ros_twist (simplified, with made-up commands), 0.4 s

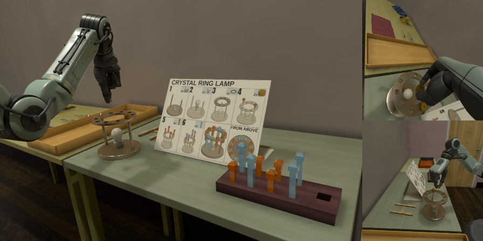R 646 378 222, -1 -1 -100, 53 85 -1, 9, tips 20 36 148, 21 74 150, 8 54 76, -13 51 68. Base. Camera 297 -530 397, 56 77 -29, 79 -61 -9

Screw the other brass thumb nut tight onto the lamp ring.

twist: {linear: {x: -0.024, y: 0.170, z: 0.006}, angular: {x: -0.01, y: -0.01, z: 0.07}}
gripper: {position: 0.000}
thumb: {thumb_x: 0.000, thumb_y: 0.000, thumb_z: 0.000}
index: {index_x: 0.000, index_y: 0.000, index_z: 0.000}
middle: {middle_x: 0.000, middle_y: 0.000, middle_z: 0.000}
ring: {ring_x: 0.000, ring_y: 0.000, ring_z: 0.000}
cmd_vel: {linear: {x: 0.000, y: 0.000}, angular: {z: 0.000}}
